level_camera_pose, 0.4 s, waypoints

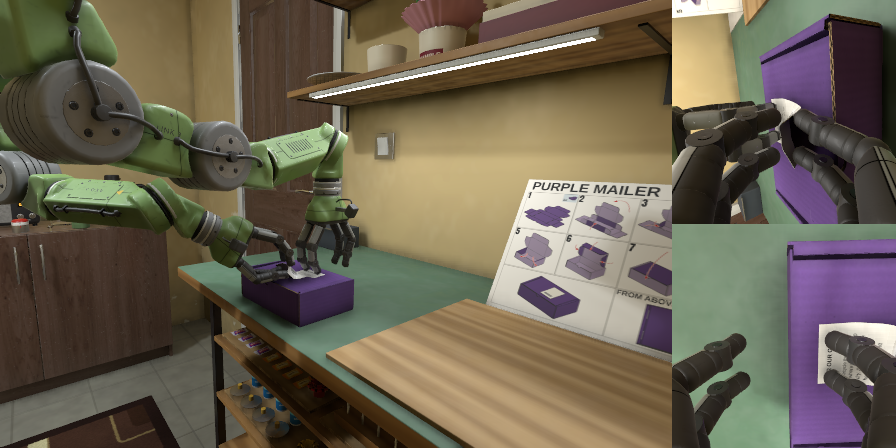R -17 216 809, 1 100 1, -75 1 -67, 63, tips 18 -38 147, 18 41 147, -18 43 147, -18 -38 147. L -104 199 732, 77 50 41, -44 87 -23, 9, tips 18 15 147, 18 -10 146, -18 -11 146, -18 16 148. Base. Camera 1136, 0 16 99, 100 -1 0
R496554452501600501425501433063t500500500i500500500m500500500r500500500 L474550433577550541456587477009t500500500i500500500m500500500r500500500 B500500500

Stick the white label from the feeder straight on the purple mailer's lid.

R496558452503600502425503434049i500492500m500492500 L472550431577550540455586477008t501498499m500499501r500496498
